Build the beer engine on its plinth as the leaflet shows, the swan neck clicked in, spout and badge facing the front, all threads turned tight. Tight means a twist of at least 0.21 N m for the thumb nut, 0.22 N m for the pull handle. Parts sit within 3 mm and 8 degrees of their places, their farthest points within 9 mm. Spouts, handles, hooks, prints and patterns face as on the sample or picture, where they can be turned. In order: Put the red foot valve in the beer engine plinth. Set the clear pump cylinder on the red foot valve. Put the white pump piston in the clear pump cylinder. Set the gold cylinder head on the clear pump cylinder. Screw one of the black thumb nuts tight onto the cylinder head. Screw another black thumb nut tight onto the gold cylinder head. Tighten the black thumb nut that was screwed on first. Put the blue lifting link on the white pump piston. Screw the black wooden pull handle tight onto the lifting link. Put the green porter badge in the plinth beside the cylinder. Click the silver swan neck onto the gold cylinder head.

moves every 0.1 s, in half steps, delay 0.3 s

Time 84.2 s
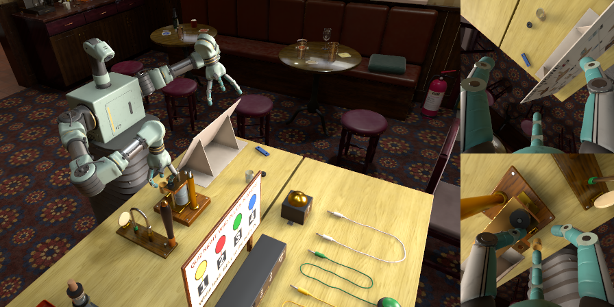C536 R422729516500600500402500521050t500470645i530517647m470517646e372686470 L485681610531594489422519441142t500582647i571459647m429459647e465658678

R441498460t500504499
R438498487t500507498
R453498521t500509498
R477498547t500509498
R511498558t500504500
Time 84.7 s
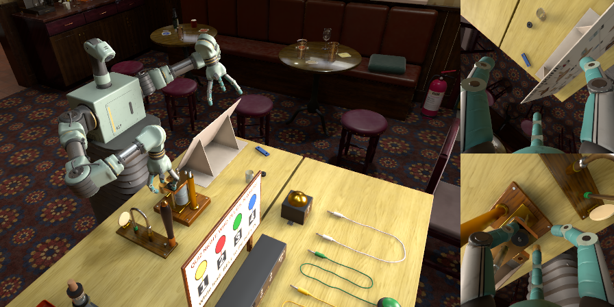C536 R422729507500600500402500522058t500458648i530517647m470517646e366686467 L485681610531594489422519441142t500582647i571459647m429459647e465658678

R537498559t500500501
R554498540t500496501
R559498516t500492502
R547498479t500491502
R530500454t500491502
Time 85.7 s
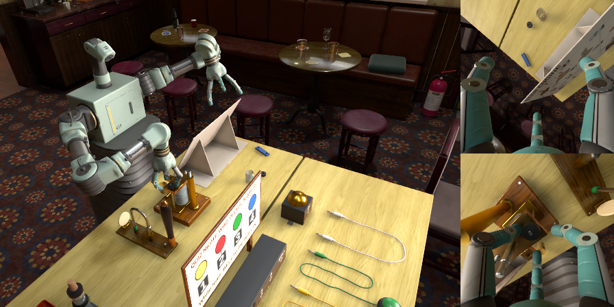C536 R427729511500600500402500522055t500462647i530517647m470517646e372685470 L485681610531595489422519441142t500582647i571459647m429459647e465658678

hold
R473498483
R450498471
R433498474t500501500
R432498491
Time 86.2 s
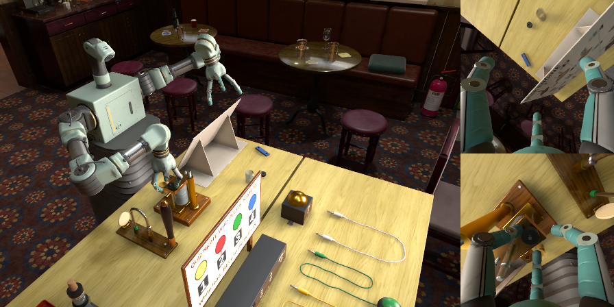C536 R427729510500600500402500522054t500465646i530517647m470517646e371685470 L485681610531594489422519441142t500582647i571459647m429459647e465658678

R451498522t500506499
R477498547t500507499
R510498560t500502500e549510522
R539498559e568510533
R560498543t500497501
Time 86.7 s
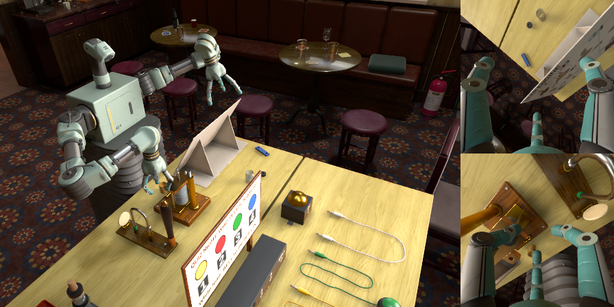C536 R417729507501600500402501522054t500464647i530517647m470517646e362686466 L485681609531594489422519441142t500582647i571459647m429459647e465658678

R568500520t500493502
R552500482t500491502
R525500454t500493501
R504498453t500499500
hold
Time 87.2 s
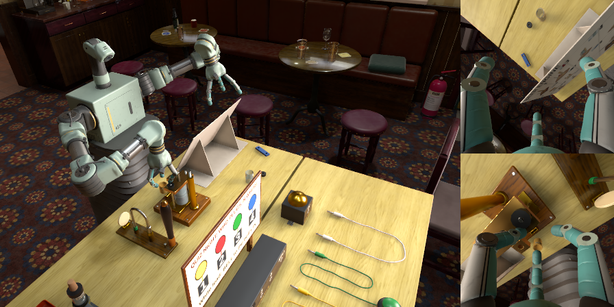C536 R423729516500600500402500522051t500469646i530517647m470517646e373686471 L485681610531594489422519441142t500582647i571459647m429459647e465658678

Rt500502500
hold
hold
hold
R496484498t500501499
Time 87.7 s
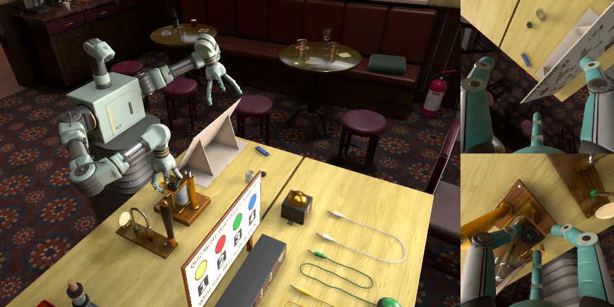C536 R427729510500600500402500522054t500464647i530517647m470517646e371685470 L485681610531594489422519441142t500582647i571459647m429459647e465658678

R494470493499496497500
R481458474493486492500
R466458449485472484500
R447464414475454478500
R430472387468440474500
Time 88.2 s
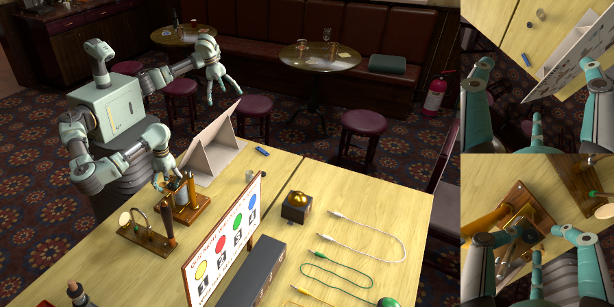C536 R427728509500600500402500521054t500465646i530517647m470517646e371684470 L485681610531594489422519441142t500582647i571459647m429459647e465658678

R426476377466434478500
R428480382466436482500
R443486408472450489500
R459490435478464495500
R477494463
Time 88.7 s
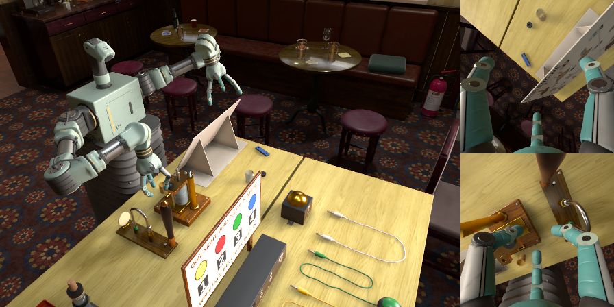C536 R418721493516598486402515491053t500466646i530517647m470517646e352678462 L485681610531594489422519441142t500582647i571459647m429459647e465658678

R490494484494490499500
R495496496
hold
hold
hold
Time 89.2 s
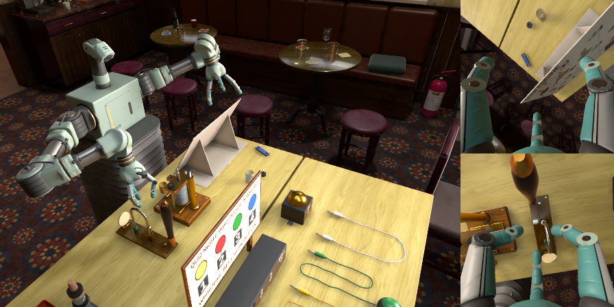C536 R410720480525594478408516465053t500466646i530517647m470517646e335676460 L485681610531594489422519441142t500582647i571459647m429459647e465658678

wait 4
R499498502 B499502497
B497506487
B494513472
B491519457
B488525445
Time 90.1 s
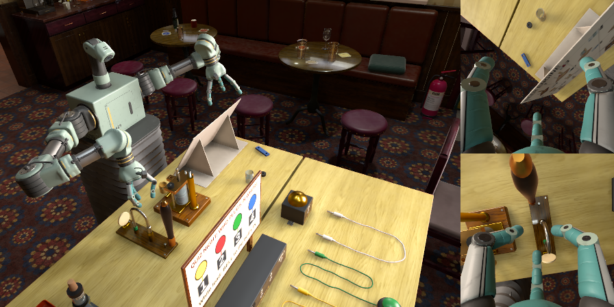C536 R410720480525594478408516465053t500466646i530517647m470517646e334676460 L485681609531594489422519441142t500582647i571459647m429459647e465658678

B487530436
B486534429
B485536425
B485535424
B485534427
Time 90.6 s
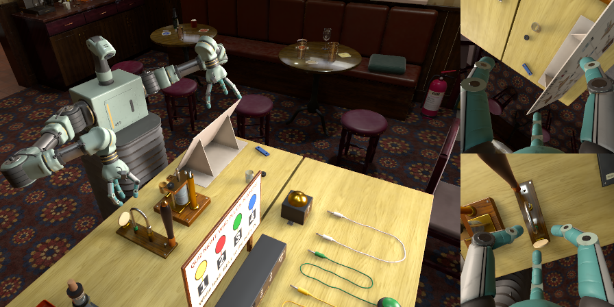C536 R391720483521594475403516480053t500466646i530517647m470517646e313676475 L485681599529594484413519454142t500582647i571459647m429459647e477658670

B487531433
B488527442
B490521454
B493515467
B496508482
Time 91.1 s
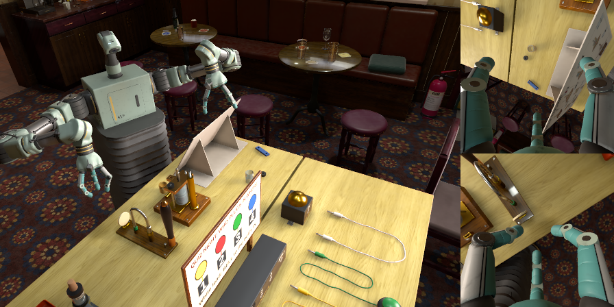C536 R364720493514594470401516504053t500466646i530517647m470517646e285676508 L484681583524594478405519476142t500582647i571459647m429459647e494658652

hold
hold
hold
R498496504
hold
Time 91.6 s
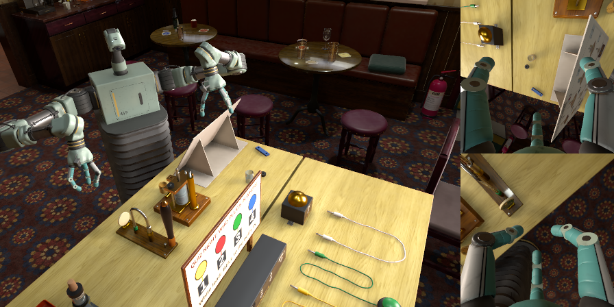C536 R351720502510594469403516517053t500466646i530517647m470517646e276676522 L482681575521594475402519489142t500582647i571459647m429459647e499658644

hold
hold
hold
hold
Le499494502
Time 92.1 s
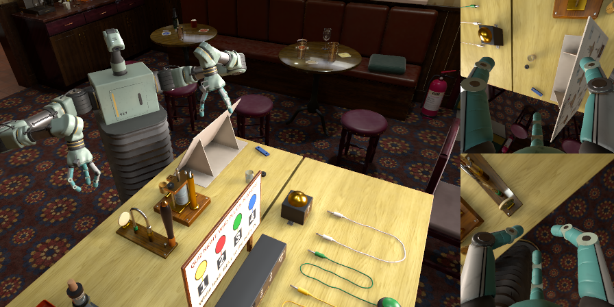C536 R351720501510594469403516516053t500466646i530517647m470517646e276676522 L481681575521594475402519489142t500582647i571459647m429459647e499658644

Le496482509
Le494468519
Le489458524
Le488456525
Le487454525
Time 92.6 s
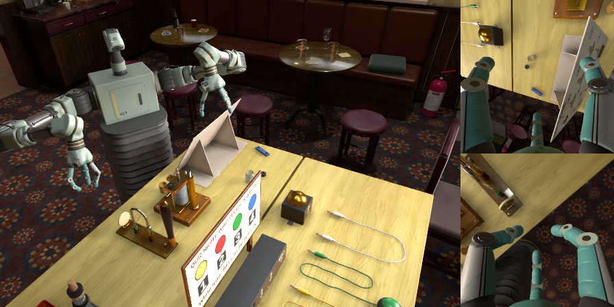C536 R351720501510594469403516516053t500466646i530517647m470517646e276676522 L481681575521594475402519489142t500582647i571459647m429459647e499657645

Le484452526
Le482450525
Le478448523
Le477448522
Le473446521
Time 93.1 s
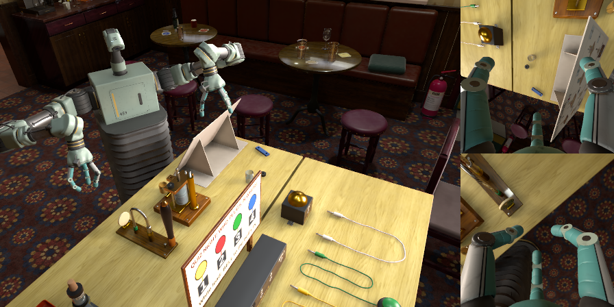C536 R351720501510594469403516516053t500466646i530517647m470517646e276676522 L481681575521594475403519489142t500582647i571459647m429459647e496649650

Le471444520
Le470446517
hold
hold
hold
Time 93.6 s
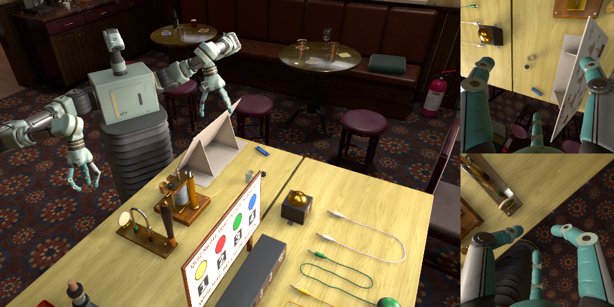C536 R351720501510594469403516516053t500466646i530517647m470517646e276676522 L481681575521594475402519489142t500582647i571459647m429459647e492638655

hold
hold
L505510502500502500500t500497500i498501500m502501500
L515524500501504498500t500489500i490506500m510506500
L534556498502506496500t500488500i490506500m510506500
L553584495503510493500t500490500i491505500m509505500
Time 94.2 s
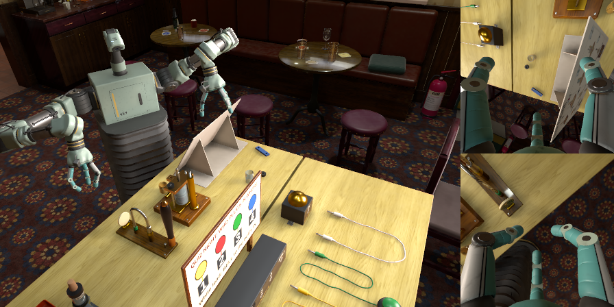C536 R351720501510594469403516516053t500466646i530517647m470517646e276676522 L481681575521594475402519489142t500582647i571459647m429459647e489634657

L571612495506514492500t500493500i491505500m509505500
L579630494506516492500t500495500i490506500m510506500e531564494
L584638494506518492500t500495500i491505500m509505500e535578492
L587642493506518492500t500494500i491505500m509505500e534584489
L587642493506518492500t500493500i490506500m510506500
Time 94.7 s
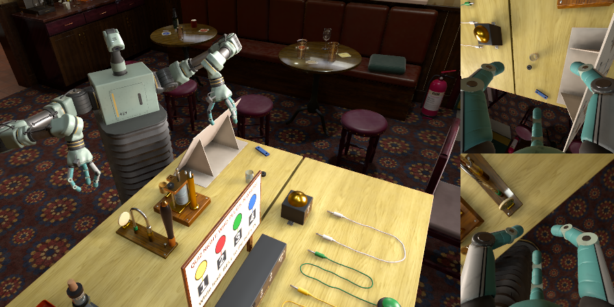C536 R351720501510594469403516516053t500466646i530517647m470517646e276676522 L490695574523594476403522495115t500566647i556468647m444467647e493640657

L587642493509518495500t500492500i490506500m510506500
L588642494514518502500t500492500i490506500m510506500
L589642492519518511500t500492500i490506500m510506500
L587640491526518521500t500492500i490506500m510506500
L586638491528518526500t500491500i495503500m505503500
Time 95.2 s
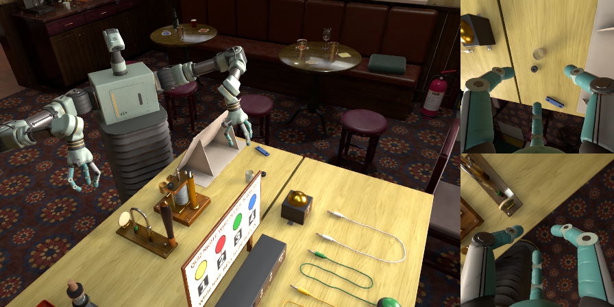C536 R351720501510594469403516516053t500466646i530517647m470517646e276676522 L507723572524595478404526508085t500556647i542476647m458476647e499655655

L577628491527516528500t500489500i495503500m505503500
L565616492523514526500t500488500
L546590495517510521500t500498499i495503499m505503499
L529564498509508513500t500495498i491505497m509505497
L515536500504504506500t500497499i498501499m502501499
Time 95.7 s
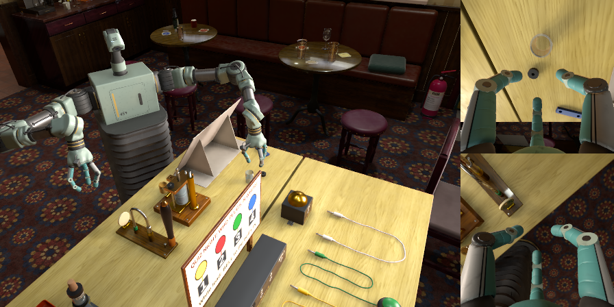C536 R351720501510594469403516516053t500466646i530517647m470517646e276676522 L524751570508600494403509523059t500541647i531482647m469482647e500668641

L505516502t500493499i497502499m503502499
Lt500498501i505497501m495497501
hold
hold
hold
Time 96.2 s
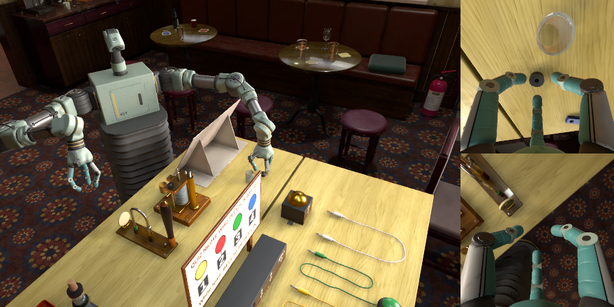C536 R351719501510594469403516516053t500466646i530517647m470517646e276676522 L529762570500600500404500527045t500533646i525486645m475486645e498678629

L499508502t500496500i497502500m503502500
L499520502t500488500i490505500m509505500
L497530501t500488500m510505500
L497534501501500498500t500488500i490505500m510505500
L497524501t500495500i496502500m505503500
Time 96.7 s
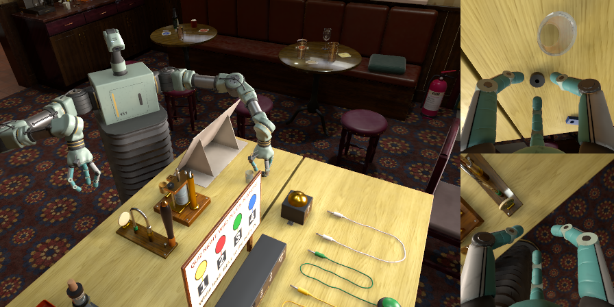C536 R351720501510594469403516516053t500466646i530517647m470517646e276676522 L529763570500600500404500527050t500533647i529483646m471483646e498678629

Lt500496500i497502500m504502500
L498504504t500497499i497502499m503502499
Lt500493497i491506496m509505496
Lt500488494i485509492m514508492
Lt500488494i484510491m515509492
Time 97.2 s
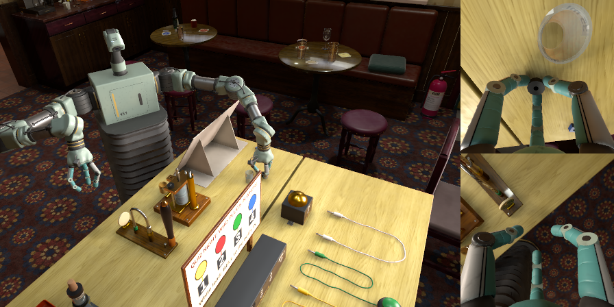C536 R351720501510594469403516516053t500466646i530517647m470517646e276676522 L529768570500600500404500527025t500519647i519489647m482489647e498681628

hold
Lm514507493
L499496502
L497484501
L494468499500496500500
L481438494495482498500
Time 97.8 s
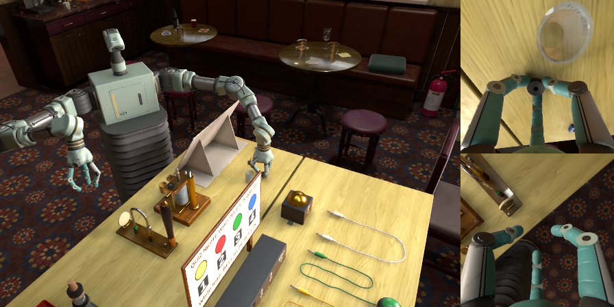C536 R351720501510594469403516516053t500466646i530517647m470517646e276676522 L529768570501600500404500527022t500517646i518489646m483490645e498682628

L464410488492468494500
L444382479484450491500
L428364474481436489500
L417356469476426489500
L414352467473420492500
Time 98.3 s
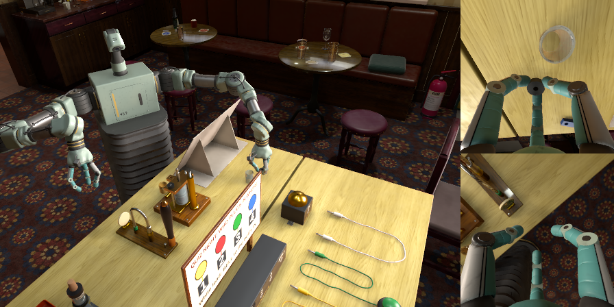C536 R351720501510594469403516516053t500466646i530517647m470517646e276676522 L526759568502600498401503517022t500517646i518489646m483490646e499677631

L413352465470418493500
L411352464467418496500e484426515
L407358462467414500500m515506493
L400364459464410506500
L391378455466400517500
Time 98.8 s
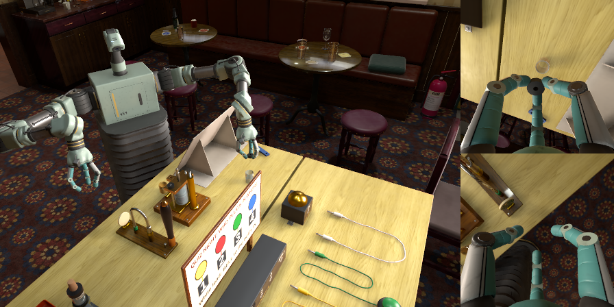C536 R351720501510594469403516516053t500466646i530517647m470517646e276676522 L510731561513598485406508467022t500517646i518489646m483490646e499661640

L382394451466394526500
L377416446469388534500
L375438446474386539500
L375468446483386543500
L377494446491388544500
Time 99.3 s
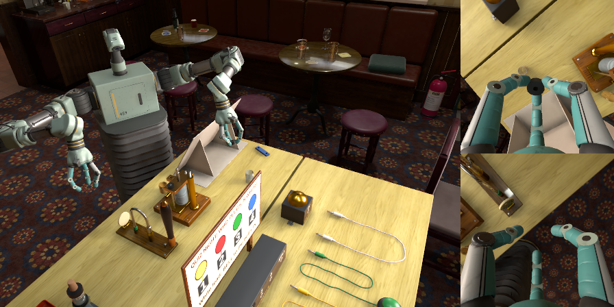C536 R351720501510594469403516516053t500466646i530517647m470517646e276676522 L490707552520594473445488417022t500517646i518489646m483490646e495649638

L383524447501390542500
L390548448509394539500
L392564449515396535500
L395574450519398531500
L402576455521404527500
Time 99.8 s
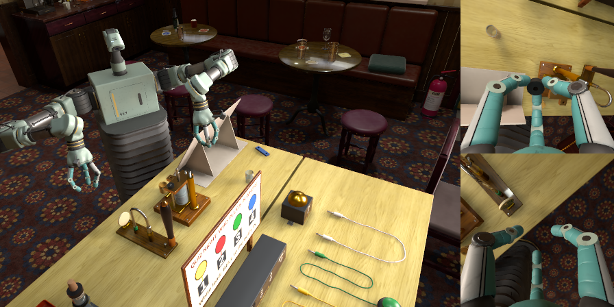C536 R351720501510594469403516516053t500466646i530517647m470517646e276676522 L466704541513597478522476405022t500517646i518489646m483490646e488646621

L413574460520414520500
L434562472516436514500
L457548483509456509500
L479530493
L491514500
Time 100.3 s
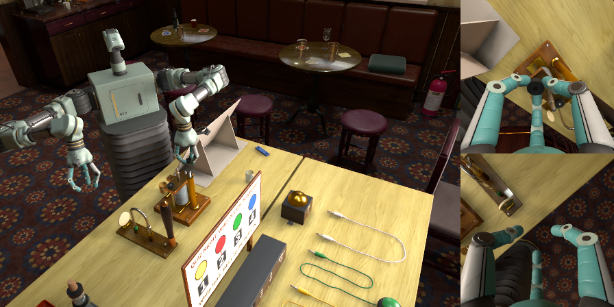C536 R351720501510594469403516516053t500466646i530517647m470517646e276676522 L447718532502600496578496437022t500517646i518489646m483490646e477655600

hold
hold
L499498502500500500500i483508492m515506493
hold
L501498503
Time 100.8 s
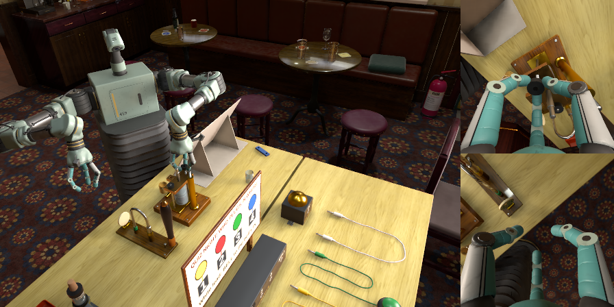C536 R351720501510594469403516516053t500466646i530517647m470517646e276676522 L443724530500600499586500449022t500517646i518489646m483490646e474660594

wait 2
L504498506
Lt501490495i483510491
L504496506
hold
L503496503
